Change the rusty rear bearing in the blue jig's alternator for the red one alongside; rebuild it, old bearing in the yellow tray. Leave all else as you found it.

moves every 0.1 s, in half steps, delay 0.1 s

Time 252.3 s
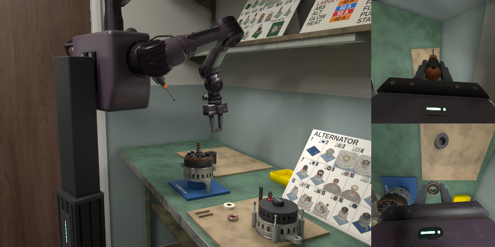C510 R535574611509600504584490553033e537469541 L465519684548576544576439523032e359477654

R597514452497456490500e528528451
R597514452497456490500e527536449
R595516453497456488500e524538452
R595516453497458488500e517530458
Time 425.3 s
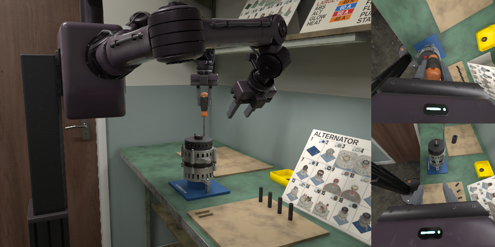C510 R537536482472571565592500540050e493487393 L518540578500600500599500485032e449454605

L497498499500392500500e504498495
L496500501500392500500e506504498
L496498501500390500500e504500495
L497498502499398498500e503502498
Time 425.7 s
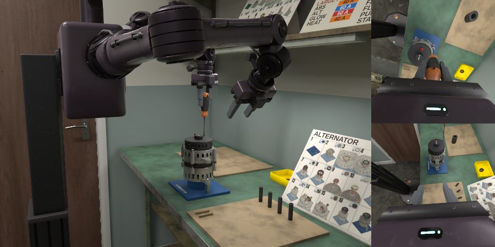C510 R537536482472571565592500540050e493487393 L518540578500600500571500571032e449453605

L497498502500438500500
L496498501500478500500
hold
hold
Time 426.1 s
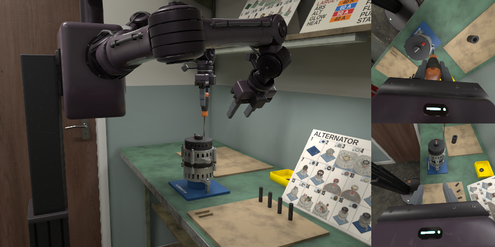C510 R537536482472571565592500540050e493487393 L518540578500600500539500592032e449454605

L497504499
L497512499
L496514501
L496512501500508500500
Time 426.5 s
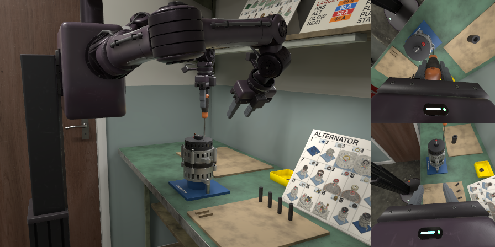C510 R537536482472571565592500540050e493487393 L518541577500600500539500592032e450454605

L496508501500548500500
L496506501500590500500e501484487
L495506503500610500500
L497506502500616500500
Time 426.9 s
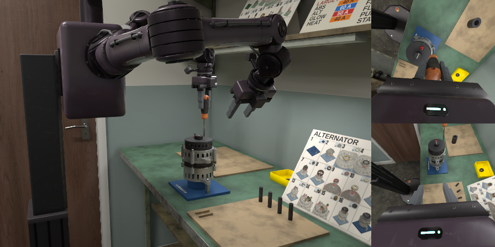C510 R537536482472571565592500540050e493487393 L518542577500600500575500566032e450453604

L497506502500616500500
L497506502500616500500e504492488
L497506502502616499500e505504497
L497506502502616499500e507510503
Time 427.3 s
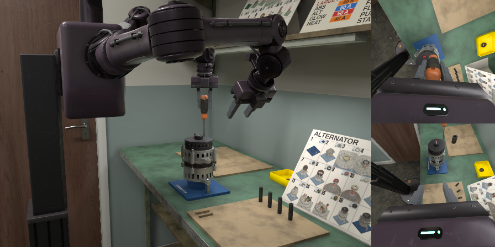C510 R537536482472571565592500540050e493486393 L518542578500600500599500485032e449449601

L497506502500614500500
L499506503500614500500e506506501
L498506501499616498500
L497506502499616498500e503506501
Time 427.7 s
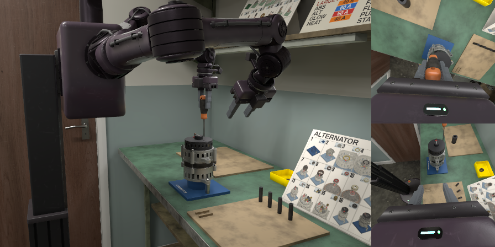C510 R537536482472571565592500540050e493487393 L518542578500600500553501415032e449450601

L496506501499616498500e504508502
L497506499500616500500e506506501
L498506501500616500500e507506500
L497506502500616500500
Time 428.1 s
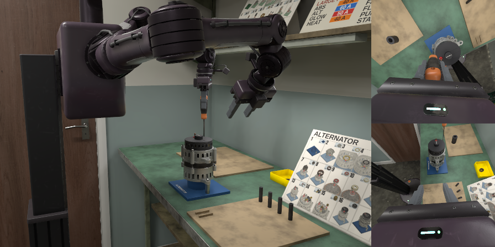C510 R537536482472571565592500540050e493487393 L518542578500600501469500405032e449450601

L496506501499616498500e503504501
L496506501499616498500e504506502
L497506502500616500500e506506501
L497506502500614500500
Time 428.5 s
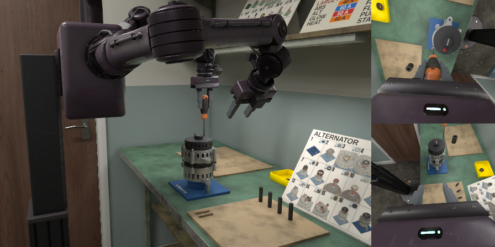C510 R537536482472571565592500540050e493487393 L518542578500600500407500462032e449449601

L497506502500614500500
L496506501500608500500
L496506501500568500500
L496506501500526500500
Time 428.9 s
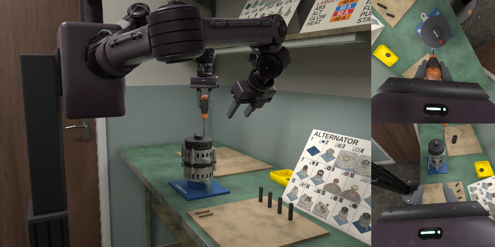C510 R537536482472571565592500540050e493487393 L518542578500600500408500539032e448446599

hold
L497506502
L497504502500498500500
L496496501500494500500
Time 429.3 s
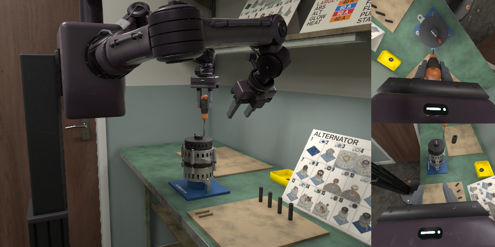C510 R537536482472571565592500540050e493487393 L518542578500600500410500544032e448446598

L496488501500488500500
L496484501500476500500
L496486501500460500500
L496492501500430500500
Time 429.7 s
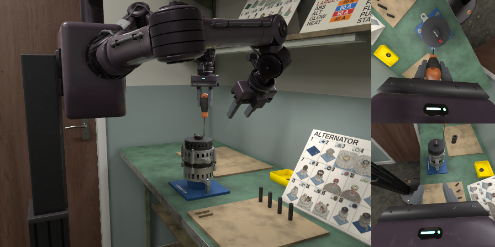C510 R537536482472571565592500540050e493487393 L518541578500600500406500534032e448446598

L496496501499404498500
L497498502499394498500
L497500502500392500500
L498500501500392500500e512520507
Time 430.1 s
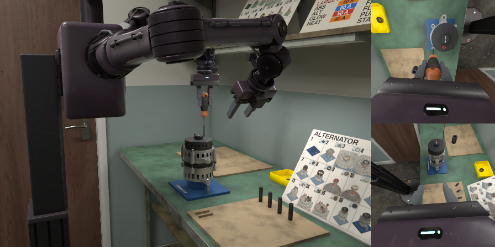C510 R537536482472571565592500540050e493487393 L518540578500600500408500460032e448450602

L497498499500392500500
L496498501502392499500e507510503
L496498501500392500500e506504498
L496498501500392500500e505502497
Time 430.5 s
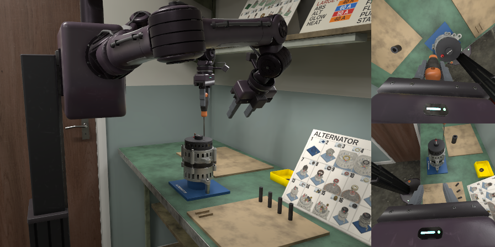C510 R537536482472571565592500540050e493487393 L518540578500600500457500409032e449453604

L496500501500392500500e506504498
L496500501500390500500e505500497
L497498502500390500500e505502497
L496498501502392499500e504500495
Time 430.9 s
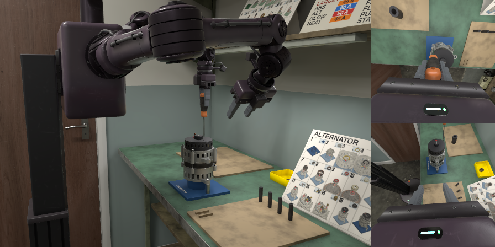C510 R537536482472571565592500540050e493487393 L518540578500600500538500407032e449453604

L496498501500392500500e503502498
L496498501499390498500e505500497
L496500501500390500500e505502497
L497498502500392500500e507502495
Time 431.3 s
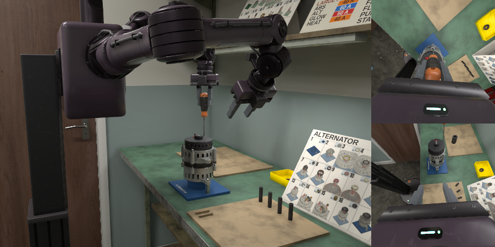C510 R537536482472571565592500540050e493487393 L518540578500600500597500475032e449453605

L498498501500392500500e505504497
L496498501500390500500e505500497
L496500501500390500500e505502497
L496498501500392500500e505500497
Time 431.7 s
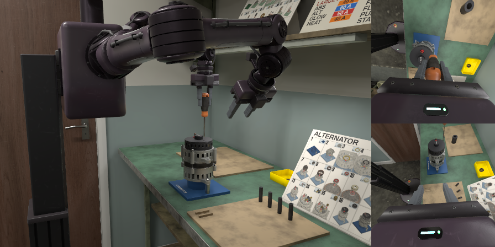C510 R537536482472571565592500540050e493487393 L518540578500600500589500546032e449453604

L496498501500398500500e505502497
L497498502499436498500
hold
L496498501500498500500
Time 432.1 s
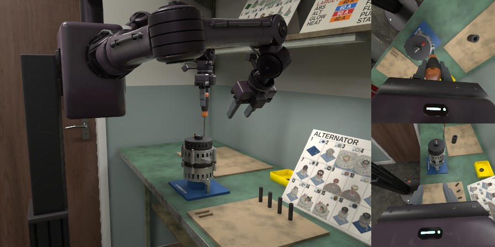C510 R537536482472571565592500540050e493487393 L518540578500600500540500591032e449454605

hold
L497500499
L497504499
L496510501
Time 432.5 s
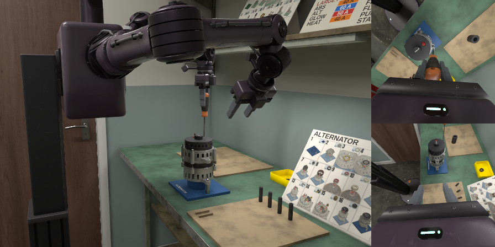C510 R537536482472571565592500540050e493487393 L518540578500600500539500592032e449454605

L496512501500498500500
L496512501500506500500
L496508501500548500500e503494491
L494506502500592500500e500482486
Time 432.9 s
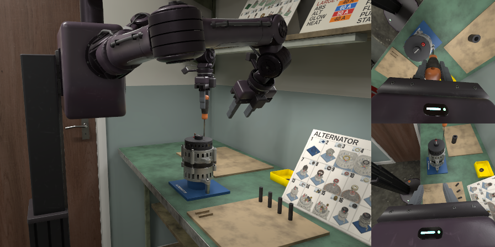C510 R537536482472571565592500540050e493487393 L518542577500600500545500589032e450455605

L494506502500612500500
L497506502500614500500
L497506502500614500500
L497506502500616500500e506498491
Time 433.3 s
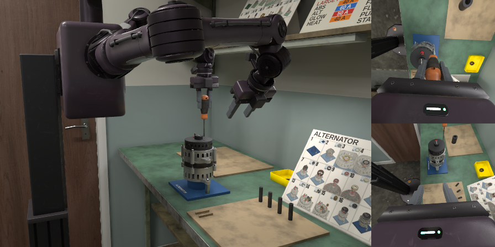C510 R537536482472571565592500540050e493486393 L518542578500600500596500528032e449450602

L497506502500616500500e508506497
L497506502500616500500e507508500
L497506502500616500500e506504498
L497506502500616500500e506506501
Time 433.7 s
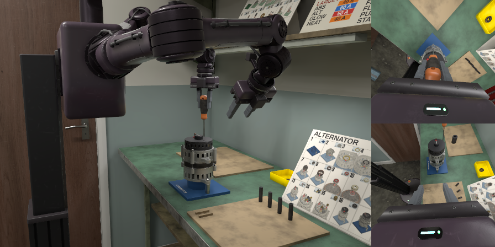C510 R537536482472571565592500540050e493487393 L518542578500600500583500445032e449450602

L497506502500616500500e506506501
L497506502499616498500e504504499
L496506501499616498500e504506499
L497506499500616500500
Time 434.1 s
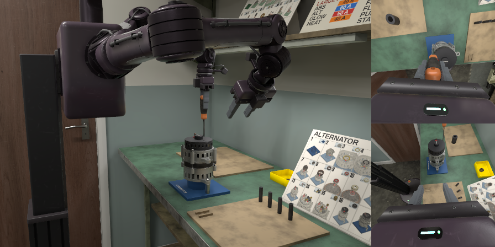C510 R537536482472571565592500540050e493487393 L518543578500600500512500401032e449450602

L497506499500616500500e506506498
L496506501500614500500
L497506502499614498500e504506502
L497506502497616499500e506510505
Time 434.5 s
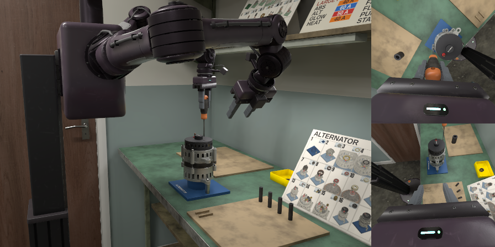C510 R537536482472571565592500540050e493487393 L518543578500600501432501426032e449449601

L497506502500616500500e507506500
L496506501500616500500e507506500
L496506501500616500500
L496506501500608500500
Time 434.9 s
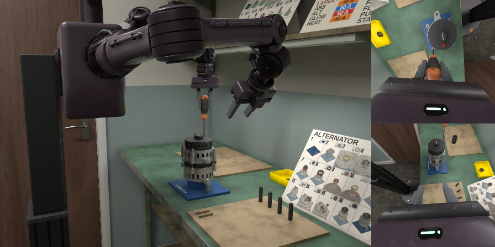C510 R537536482472571565592500540050e493487393 L518543578500600500400500504032e449450601

L496506501500568500500
hold
hold
hold
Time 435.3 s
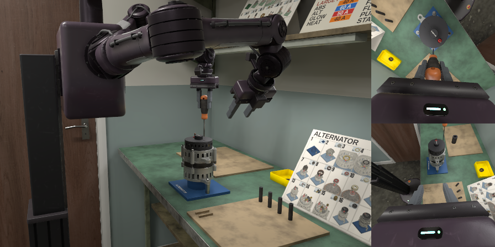C510 R537536482472571565592500540050e493487393 L518543578501600500410500543032e448447600

L497496502500496500500
L496488501500488500500
L496484501500474500500
L496486501500460500500
L496492501500432500500
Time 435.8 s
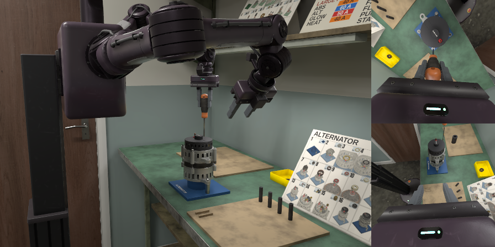C510 R537536482472571565592500540050e493487393 L518541578500600500406500534032e448447600

L496496501500406500500
L497498502499394498500
L497500502499392498500
L497500502500392500500
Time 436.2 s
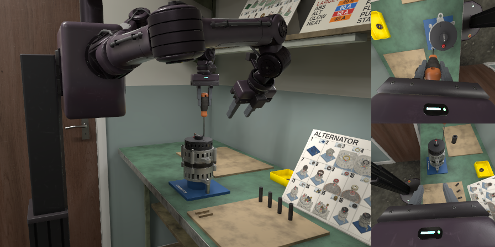C510 R537536482472571565592500540050e493487393 L518540578500600500405500470032e449451603

L496498501500390500500e508506497
L496498501500390500500
L496498501502392499500e504498495
L496500501500392500500
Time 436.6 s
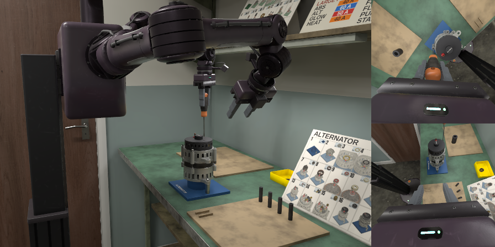C510 R537536482472571565592500540050e493487393 L518540578500600500457500410032e449454605

L496498501499392498500e504498495
L497500502499390498500
L497498502500390500500e505498494
L496498501500390500500
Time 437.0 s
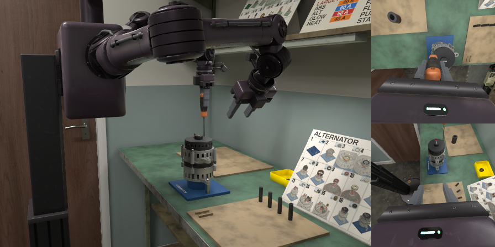C510 R537536482472571565592500540050e493487393 L518540578500600500528500404032e449454605

L497496499500392500500e504498492
L496500501500392500500e505500494
L496498501500392500500e505498494
L496498501500390500500e506502498
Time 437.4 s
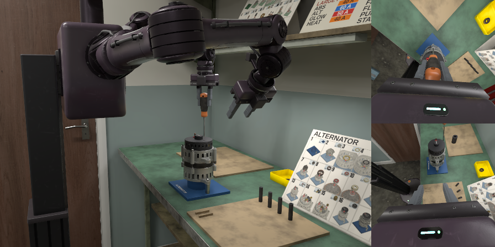C510 R537536482472571565592500540050e493487393 L518540578500600500594500465032e449454605

L497498502500392500500e504500495
L497500502500392500500e505504497
L496498501500390500500e504500495
L496498501500390500500e506502498
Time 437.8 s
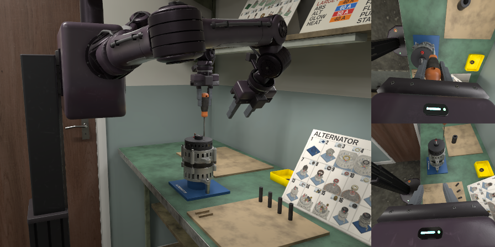C510 R537536482472571565592500540050e493487393 L518540578500600500589500545032e449454605

L496498501500400500500e504498495
L497500502499438498500
L497498502499478498500
L496498501500496500500
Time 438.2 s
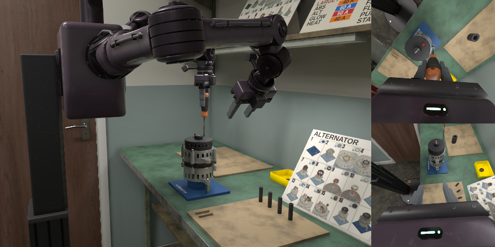C510 R537536482472571565592500540050e493487393 L518540578500600500541500591032e449453605

hold
L497500499
L497506499
L496510501e507502495
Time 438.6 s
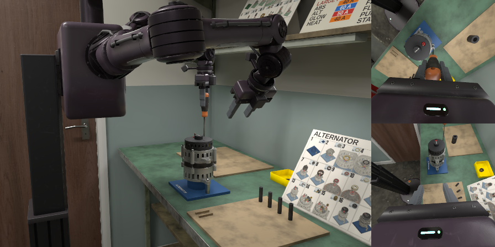C510 R537536482472571565592500540050e493487393 L518540578500600500539500592032e449453605

L496512501e507502495
L497510499500508500500
L496508501500548500500
L494506502500590500500
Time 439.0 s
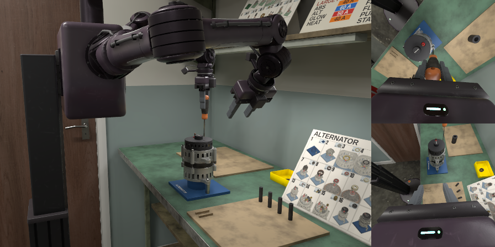C510 R537536482472571565592500540050e493487393 L518543577500600500541500591032e450454604

L494506502500610500500e499480481
L497506502500616500500e503486483
L497506502500616500500
L497506502500614500500e508504497
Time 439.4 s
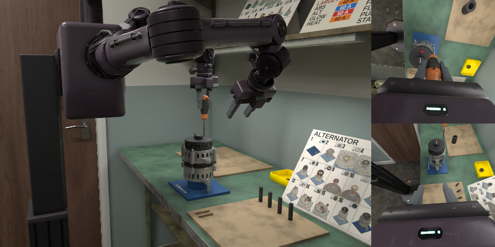C510 R537536482472571565592500540050e493487393 L518543577500600500593500538032e449450602

L497506502500616500500
L497506502500616500500e507506500
L497506502500616500500e508512504
L497506502500614500500
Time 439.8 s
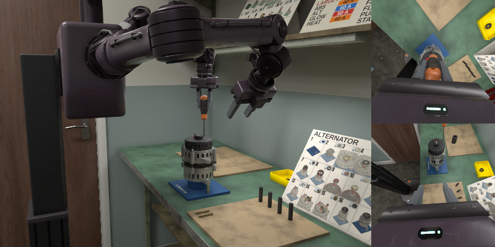C510 R537536482472571565592500540050e493487393 L518543578500600500593500464032e449449601

L497506502499614498500e503506501
L497506502499616498500e504508502
L497506502500616500500e506506501
L498506501500616500500e506506501
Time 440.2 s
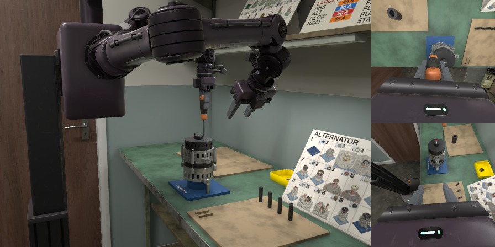C510 R537536482472571565592500540050e493487393 L518543578500600500523500403032e449450601

L497506499500616500500
L496506501499614498500e503504501
L496506501499616498500e503506505
L497506502498616501500e507508503
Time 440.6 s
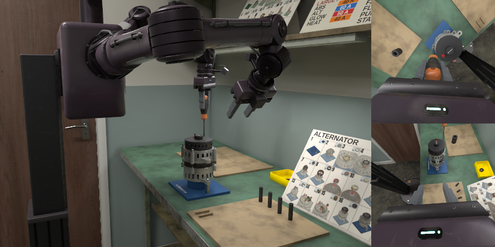C510 R537536482472571565592500540050e493487393 L518543578500600501440501420032e449449601

L497506502498616501500e507506500
L496506501500616500500e503504498
L496506501500614500500
L496506501500606500500
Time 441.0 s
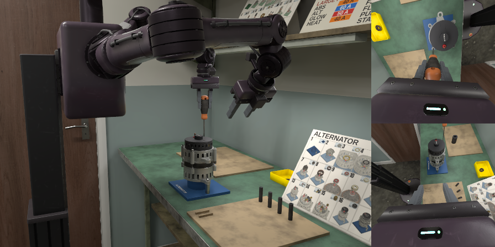C510 R537536482472571565592500540050e493487393 L518543578500600500401500483032e449449601

L496506501500568500500
hold
hold
hold
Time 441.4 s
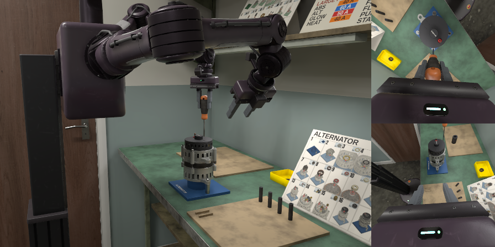C510 R537536482472571565592500540050e493487393 L518543578501600501410500543032e448447599

L497496502498496501500
L496488501500488500500
L496484501500474500500
L496486501500460500500
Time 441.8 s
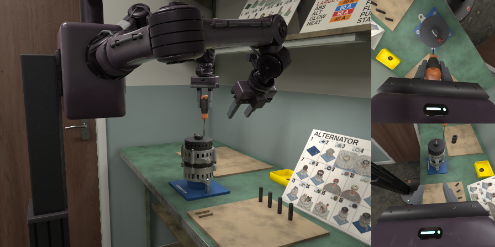C510 R537536482472571565592500540050e493487393 L518542578500600500409500541032e448447599

L496492501500432500500
L496496501499404498500
L497500502499394498500
L497500502500392500500
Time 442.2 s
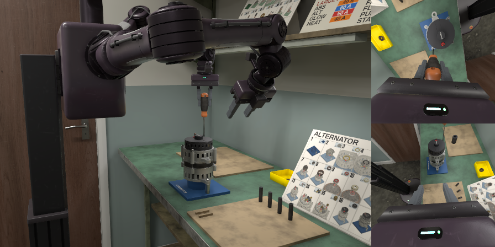C510 R537536482472571565592500540050e493487393 L518540578500600500401500490032e448449602

L496498501500392500500
L497498499500392500500e508514504
L497498499500392500500e505502497
L496498501502392499500e505500497
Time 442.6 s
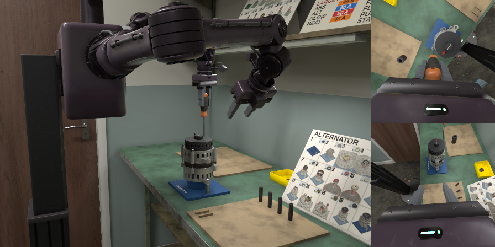C510 R537536482472571565592500540050e493487393 L518540578500600500432500427032e449454605

L496498501502390499500e503500498
L496500501499390498500e504502499
L497500502499392498500e503500498
L497498502500392500500e505502497
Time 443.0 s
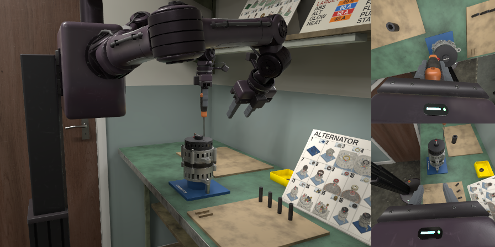C510 R537536482472571565592500540050e493487393 L518540578500600500518500402032e449454605

L496498501500392500500e505500494
L496498501500392500500e505502497
L496498501500390500500e505502497
L496498501500390500500e505504497
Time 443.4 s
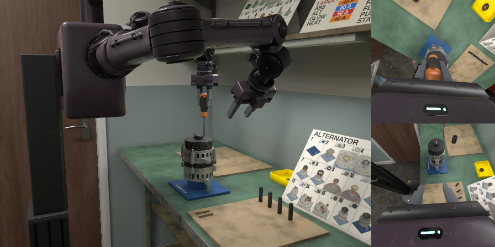C510 R537536482472571565592500540050e493487393 L518540578500600500578500438032e449454605

L497498502500392500500e504500495
L497498502500392500500e505502497
L497498499500390500500e505500497
L496500501500390500500e506502498
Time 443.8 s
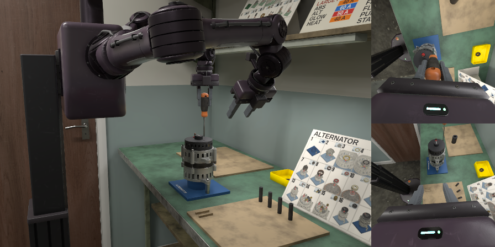C510 R537536482472571565592500540050e493487393 L518540578500600500599500516032e449454605

L496500501500392500500e505500497
L496500501499398498500
L497498499499436498500
L497498502500478500500
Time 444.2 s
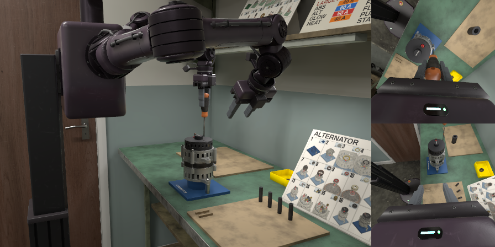C510 R537536482472571565592500540050e493487393 L518540578500600500548500588032e449454605

hold
hold
L496504498
L496510498e505502494
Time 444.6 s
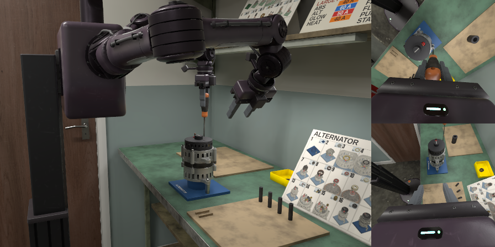C510 R537536482472571565592500540050e493487393 L518540578500600500539500592032e450455606

L497514499e507502495
L496512501500508500500
L496508501500546500500
L496506501500590500500
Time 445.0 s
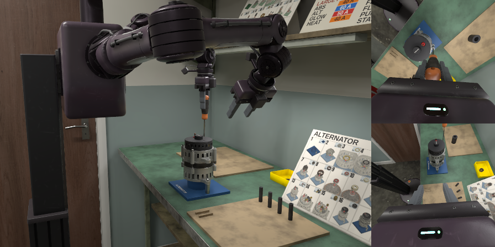C510 R537536482472571565592500540050e493487393 L518543577500600500541500591032e450455605

L497506502500612500500e500482483
L497506502500616500500
L497506502500616500500
L497506502500616500500
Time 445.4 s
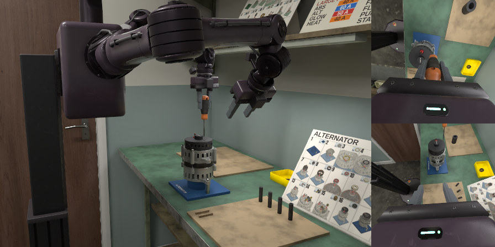C510 R537536482472571565592500540050e493487393 L518543577500600500588500548032e449451603

L497506502500614500500e505504497
L497506502502616499500
L497506502499616498500e505508504
L497506502499616498500
